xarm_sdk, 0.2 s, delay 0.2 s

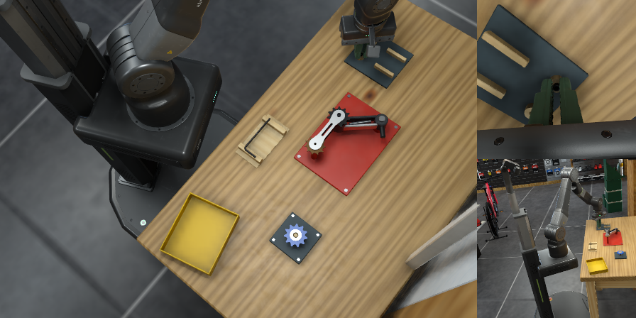R 491 220 30, 0 0 -100, -94 -34 0, 7. Camera 494 -456 1109, -18 31 -94, 96 28 -9
arm.set_servo_cartesian([490.9, 220.3, 29.5, 180.0, 0.0, -70.1])
arm.set_gripper_position(55)

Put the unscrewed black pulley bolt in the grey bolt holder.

arm.set_servo_cartesian([491.1, 220.3, 28.9, 179.9, -0.1, -70.1])
arm.set_gripper_position(171)
